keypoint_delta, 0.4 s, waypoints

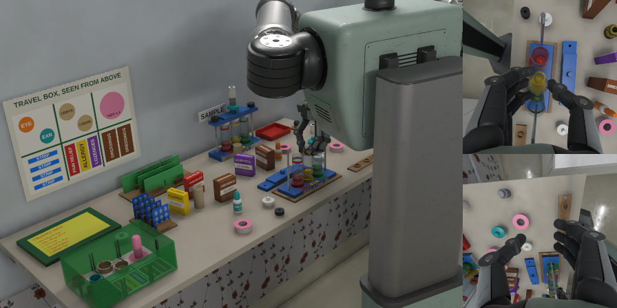R 356 720 1770, -1 100 0, 68 1 -74, 47, tips 0 -33 145, 23 31 146, 0 31 147, -23 31 146. L 181 734 1574, -28 91 -31, -68 4 73, 27, tips 0 20 144, 23 -17 145, 0 -24 146, -23 -14 145. Base. Camera 1759, -3 42 91, 100 6 0

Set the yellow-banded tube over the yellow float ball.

R500500500497500503503500497t500500500i500500500m500500500r500500500 L501501501511500488491501510t500493498i500500500m500511497r500500500 B500500500
